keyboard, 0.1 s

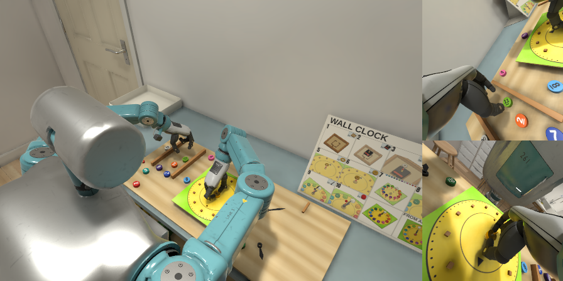R -14 759 638, 0 100 0, -71 0 -71, 10, tips 17 29 107, 18 63 108, 7 45 62. L -143 721 854, 0 100 0, -90 0 -43, 21, tips 15 -22 124, 15 -72 126, 6 -44 74. Base. Camera 801, -3 62 78, 100 4 0

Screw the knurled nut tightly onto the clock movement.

R> f1 x10 L> x1
